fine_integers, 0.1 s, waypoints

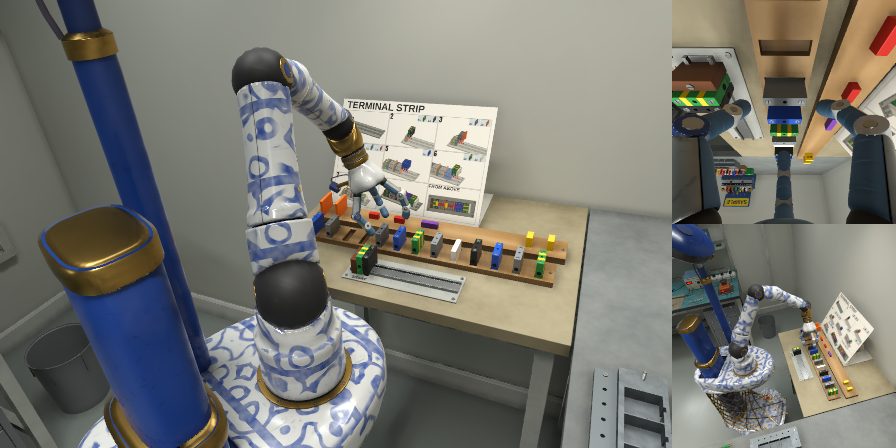R 477 186 81, 15 -40 -90, 97 -12 21, 83, tips 0 -50 146, 43 25 147, -43 25 146. Base. Camera -259 -495 675, 56 65 -51, 72 -68 -9
47683,18595,8100,20706,17551,-2094,8321,0,-5000,14642,4271,2457,14656,-4293,2475,14631,0,0,0

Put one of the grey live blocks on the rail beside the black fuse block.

47762,18567,8047,20663,17303,-2092,8420,0,-5001,14636,4277,2460,14659,-4324,2488,14633,79,-32,3
